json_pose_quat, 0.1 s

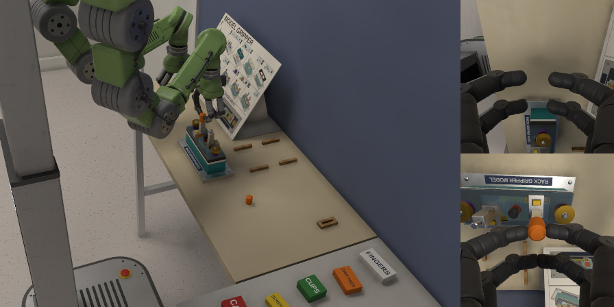R 418 66 136, 3 3 -100, -6 100 2, 14, tips 18 -15 131, 18 15 132, -18 6 128, -18 -6 128. L 387 250 121, 0 0 -100, 100 -3 0, 22, tips 18 19 131, 18 -19 131, -18 -18 130, -18 19 130. Base. Camera -173 -1188 1050, 38 70 -60, 90 -42 8
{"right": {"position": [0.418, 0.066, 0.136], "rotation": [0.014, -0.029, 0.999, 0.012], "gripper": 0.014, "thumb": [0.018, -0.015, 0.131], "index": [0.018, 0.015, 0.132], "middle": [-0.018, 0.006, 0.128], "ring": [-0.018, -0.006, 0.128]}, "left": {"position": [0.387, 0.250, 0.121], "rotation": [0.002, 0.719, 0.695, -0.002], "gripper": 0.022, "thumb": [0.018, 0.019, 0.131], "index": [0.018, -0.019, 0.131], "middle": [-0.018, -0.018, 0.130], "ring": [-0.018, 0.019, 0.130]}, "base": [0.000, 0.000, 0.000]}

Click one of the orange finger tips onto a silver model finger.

{"right": {"gripper": 0.018, "thumb": [0.018, -0.017, 0.131], "index": [0.018, 0.018, 0.132], "middle": [-0.018, 0.008, 0.128], "ring": [-0.018, -0.008, 0.128]}}
